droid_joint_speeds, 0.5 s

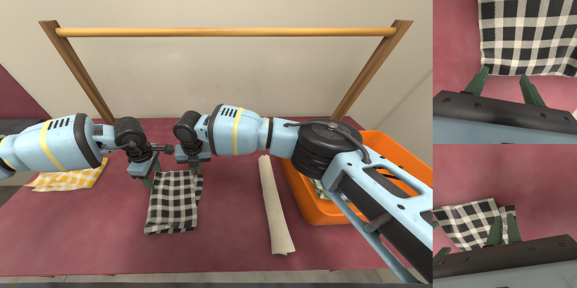R joints 112 -2 -96 70 86 -82 66, 516 78 857, 2 2 -100, 12 -99 -2, 11. L joints 113 47 -97 108 -96 81 147, 485 227 856, 0 0 -100, -100 6 0, 63. Torso joints 405. Base. Head 0 45. Camera 196 0 1313, 71 0 -70, 0 -100 0

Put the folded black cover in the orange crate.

[0.08, 0.12, 0.06, 0.44, -0.01, -0.05, -0.28, 0.80, 0.07, 0.15, 0.07, 0.29, 0.05, 0.07, 0.08, 0.43, 0.000, 0.000, 0.000, 0.000, 0.00, 0.00]
